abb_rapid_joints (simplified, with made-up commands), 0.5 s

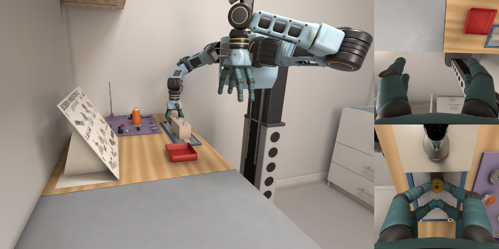R joints 51 66 -84 128 -121 77 -114, 326 -220 34, 0 0 -100, 100 -2 0, 19, tips 18 -17 130, 19 18 131, -19 6 126, -19 -5 126. L joints 97 103 -75 138 -75 106 -54, 286 361 292, 0 0 -100, 0 -100 0, 112, tips 19 66 131, 19 -66 131, -19 -66 131, -19 66 131. Torso joints 753. Base. Camera 658 1001 406, -30 -91 -29, -95 31 2
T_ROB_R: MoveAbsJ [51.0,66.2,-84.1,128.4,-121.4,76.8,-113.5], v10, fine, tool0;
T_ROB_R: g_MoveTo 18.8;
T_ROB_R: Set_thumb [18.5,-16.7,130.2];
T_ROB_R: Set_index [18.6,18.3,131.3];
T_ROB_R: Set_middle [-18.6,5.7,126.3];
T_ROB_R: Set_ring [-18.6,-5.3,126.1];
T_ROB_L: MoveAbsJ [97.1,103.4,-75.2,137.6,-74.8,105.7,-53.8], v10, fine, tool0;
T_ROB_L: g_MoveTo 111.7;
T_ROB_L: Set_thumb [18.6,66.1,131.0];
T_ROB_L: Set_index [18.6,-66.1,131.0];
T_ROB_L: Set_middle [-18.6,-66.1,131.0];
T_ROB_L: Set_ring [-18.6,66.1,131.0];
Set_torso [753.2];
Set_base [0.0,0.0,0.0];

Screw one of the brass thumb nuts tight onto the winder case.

T_ROB_R: MoveAbsJ [49.2,66.7,-82.9,130.4,-122.6,77.4,-78.4], v30, fine, tool0;
T_ROB_R: g_MoveTo 24.1;
T_ROB_R: Set_thumb [18.5,-20.3,130.0];
T_ROB_R: Set_index [18.6,21.7,130.8];
T_ROB_R: Set_middle [-18.6,9.0,126.6];
T_ROB_R: Set_ring [-18.6,-8.6,126.4];
T_ROB_L: MoveAbsJ [97.0,103.2,-75.2,137.5,-74.8,105.7,-53.8], v10, fine, tool0;
